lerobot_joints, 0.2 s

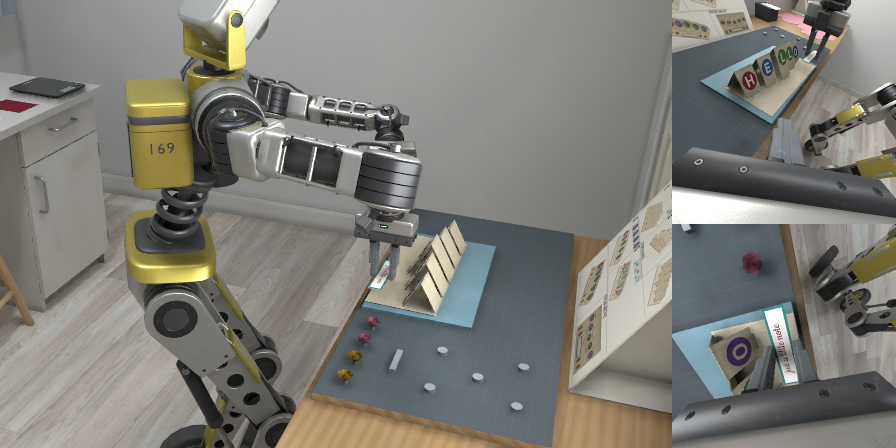R joints 98 55 -117 129 -99 72 18, 327 -202 76, 0 -1 -100, -83 56 0, 25. L joints 50 45 -58 81 -56 73 -83, 457 116 108, -16 -87 -47, -98 18 0, 0. Torso joints 389. Base. Camera -120 -1441 817, 24 86 -44, 97 -26 3
{"right_j1.pos": 97.8, "right_j2.pos": 55.2, "right_j3.pos": -116.6, "right_j4.pos": 128.7, "right_j5.pos": -99.3, "right_j6.pos": 72.2, "right_j7.pos": 18.3, "right_grip.pos": 23, "left_j1.pos": 50.4, "left_j2.pos": 44.5, "left_j3.pos": -57.8, "left_j4.pos": 80.6, "left_j5.pos": -55.8, "left_j6.pos": 72.7, "left_j7.pos": -83.2, "left_grip.pos": 0, "t1.pos": 389.4, "forward.pos": 0.0, "left.pos": 0.0, "turn_left.pos": 0.0}

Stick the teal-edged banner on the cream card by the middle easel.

{"right_j1.pos": 95.8, "right_j2.pos": 44.3, "right_j3.pos": -113.7, "right_j4.pos": 121.0, "right_j5.pos": -96.7, "right_j6.pos": 71.4, "right_j7.pos": 21.3, "right_grip.pos": 19, "left_j1.pos": 50.3, "left_j2.pos": 44.5, "left_j3.pos": -57.8, "left_j4.pos": 80.5, "left_j5.pos": -55.8, "left_j6.pos": 72.7, "left_j7.pos": -83.3, "left_grip.pos": 0, "t1.pos": 390.4, "forward.pos": -0.1, "left.pos": 0.1, "turn_left.pos": 0.0}
